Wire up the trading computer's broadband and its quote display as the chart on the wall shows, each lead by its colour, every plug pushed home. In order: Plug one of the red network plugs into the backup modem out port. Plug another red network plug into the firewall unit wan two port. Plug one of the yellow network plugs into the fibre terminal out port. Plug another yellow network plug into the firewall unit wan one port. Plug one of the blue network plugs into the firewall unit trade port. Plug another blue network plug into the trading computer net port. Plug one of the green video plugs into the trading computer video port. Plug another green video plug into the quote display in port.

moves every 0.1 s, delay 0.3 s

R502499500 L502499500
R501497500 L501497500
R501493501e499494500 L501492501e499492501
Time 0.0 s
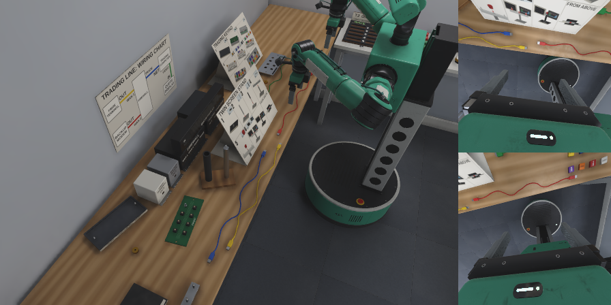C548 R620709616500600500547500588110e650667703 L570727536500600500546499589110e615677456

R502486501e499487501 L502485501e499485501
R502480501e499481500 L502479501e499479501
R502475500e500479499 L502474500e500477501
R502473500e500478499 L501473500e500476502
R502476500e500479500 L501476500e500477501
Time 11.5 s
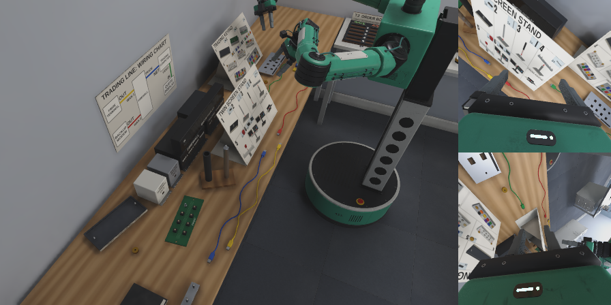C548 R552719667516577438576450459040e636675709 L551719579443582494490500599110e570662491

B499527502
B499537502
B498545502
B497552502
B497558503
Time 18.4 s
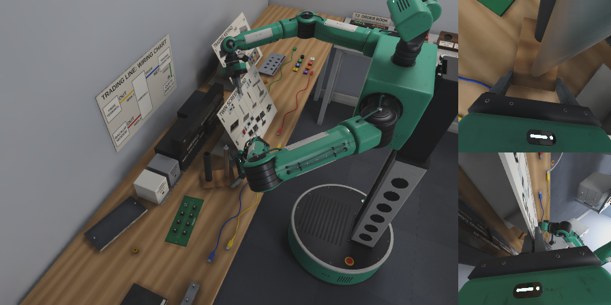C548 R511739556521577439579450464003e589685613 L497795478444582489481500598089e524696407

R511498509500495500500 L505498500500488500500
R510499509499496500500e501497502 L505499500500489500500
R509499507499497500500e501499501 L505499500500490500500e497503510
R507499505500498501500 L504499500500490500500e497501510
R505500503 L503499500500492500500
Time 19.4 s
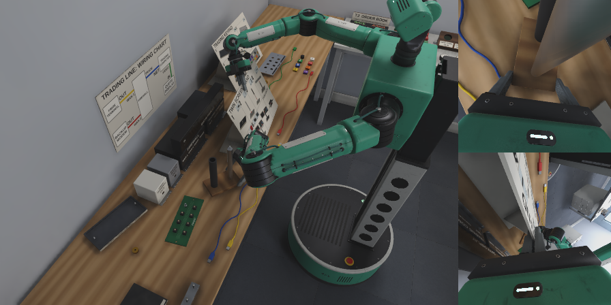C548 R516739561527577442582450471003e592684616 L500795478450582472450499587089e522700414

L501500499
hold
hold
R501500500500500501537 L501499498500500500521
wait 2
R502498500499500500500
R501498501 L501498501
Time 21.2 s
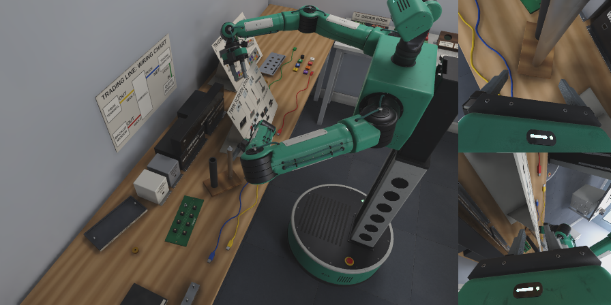C548 R512727570526576441582450472040e591679615 L507782481450582472450499587110e521695414

R504498501501500501500 L502491498
R507495501503500501490 L504481497
R513491501506499502500 L505467495500501500500
R517489501508499502500 L506456493501501500500e504478484
R522488501510499503500 L505449494e504474483
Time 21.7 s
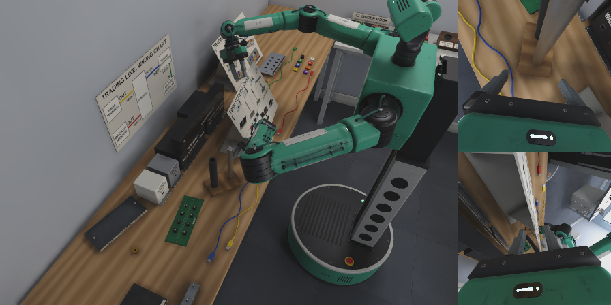C548 R513727570526577442582451471040e592678616 L507780481450582472450499587110e521694413

R526487501512499503500 L504446496e503473487
R529490500513499503500 L503446498e504475490
R530492500513499503500e517478512 L502445500500500500460e505475493
R533494500513499503500e517476511 L502449500500499499460e503477494
R534494499513499503500e517476510 L504455500501497498460e503479496
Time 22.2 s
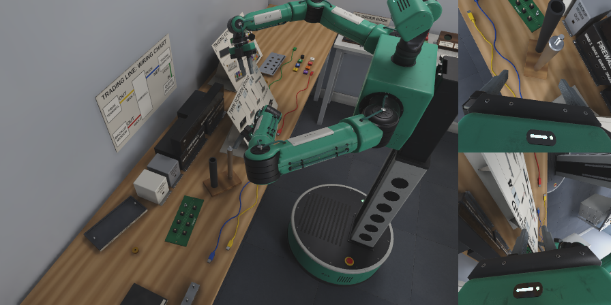C548 R523721570523588458585460465030e600667624 L510755478450583474451498587110e524681404

R537499498513499502500 L508468499504493495460
R537498498513499502500 L511476498507490493464
R538499498513499502500 L513483497508488491500
R538500498513499502500 L514487496508488490500
R538501498513499503500 L515488496509487490500
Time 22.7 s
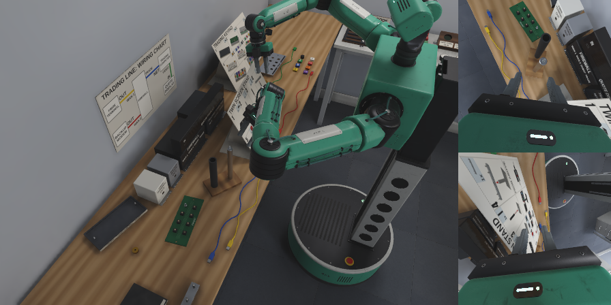C548 R541719570519596481587475458030e610655630 L512733478457586474445497583034e527672399

R538501497513499502500e510480499 L516487496509487490500
R539501497513499502500 L516487496509487490500
R538501497512499502500 L515487496509487490500
R534501498511499502500 L515487497509488490500
R528500499509499501500 L514488498508489491500
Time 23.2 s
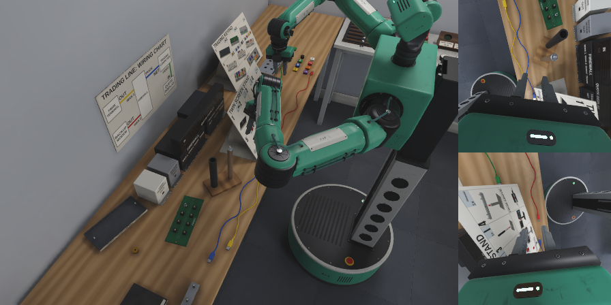C548 R561720568514599505589490455030e617645630 L520726476479596482427496568030e531672391

R520500499507499500500 L511491498506491493500
R513500500504500500500 L507493499504494496500
R507500500 L504496499502497498500
hold
R502499500500500500500
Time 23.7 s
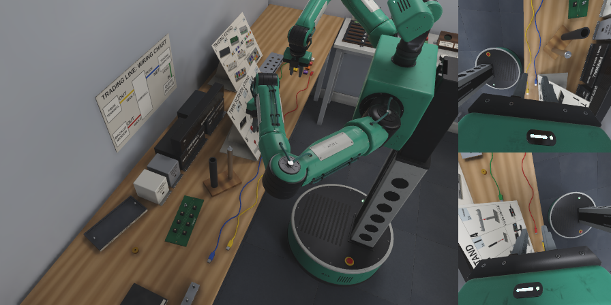C548 R575721567511597523590500456030e618640629 L526720474496600494414500552030e535673384

hold
hold
B500495500
B500486500
R502500503 B501476501
B501467501
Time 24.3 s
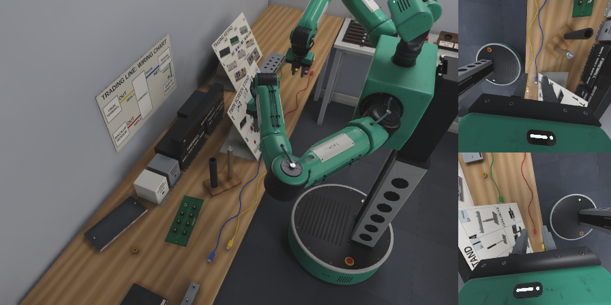C548 R577721567512597523590500455030e619640629 L527720474498600495414501551030e536673384

B501458500
B501450500
B502443501
B502438501
B502435501
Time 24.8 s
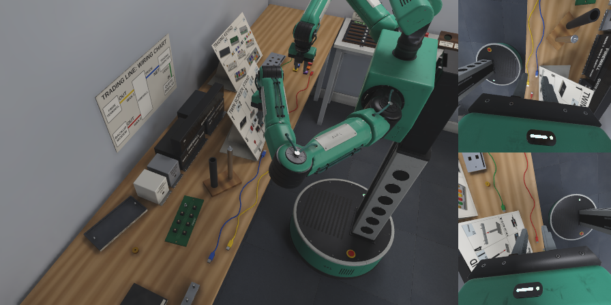C548 R584721585512597523590500456030e627640647 L535720492498600495414501550030e544672402

B502432501
B502432501
B501432501
B501434501
B502436501
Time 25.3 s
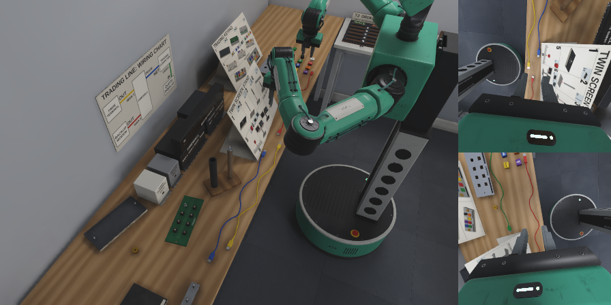C548 R597721614511597523590500456030e640640679 L548720520498600495413501550030e559673434

B502442500
L500500500 B501448500
B501455501
B501463501
B501473500
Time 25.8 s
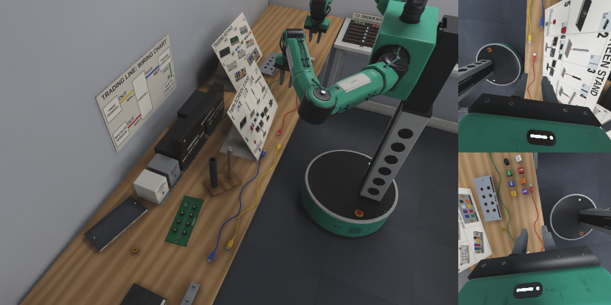C548 R611721645511597523590500456030e653640709 L562720552498600495413501550030e572673464

B501483500
B500492500
hold
hold
hold
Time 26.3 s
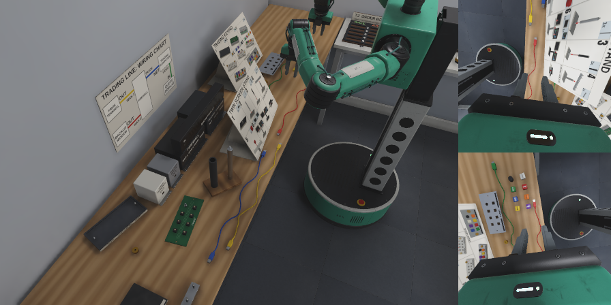C548 R617721659511597523590500456030e658640721 L568720566498600495413501550030e577673475

hold
hold
R503506503 L501505499
R503514504 L500514496
R505525507 L498525492500499500500
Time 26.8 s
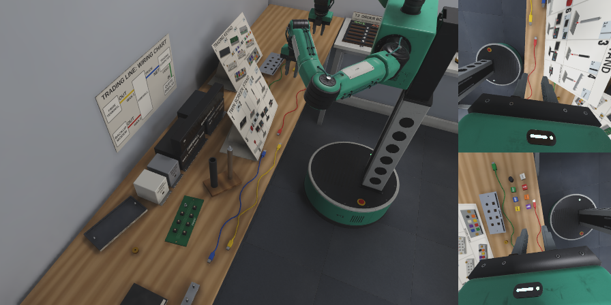C548 R616721659511597523590500456030e658640721 L568720565498600495413501550030e577673475

R506535510 L497535490
R507542512e496522508 L497542489
R507545513e496523508 L497544488500499501500
R507546513e496526508 L496545487
R508547513e496528507 L496546487501499500500
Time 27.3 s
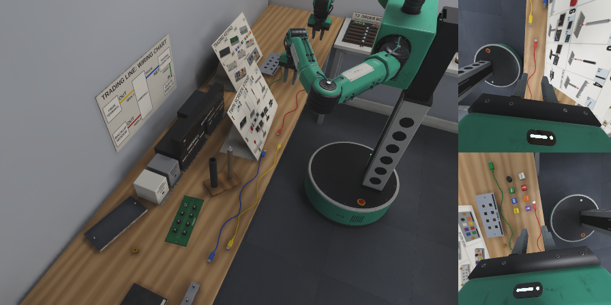C548 R619736663512597523590500456030e656648724 L566735561498600495413501549030e580679471

R507547513e496528506 L496547487
R507546513e497528506 L497546488500499501500
R506546511e496528505 L497546489500499501500
R506547509e495532503 L497547491
R504544507e499541505 L498543493
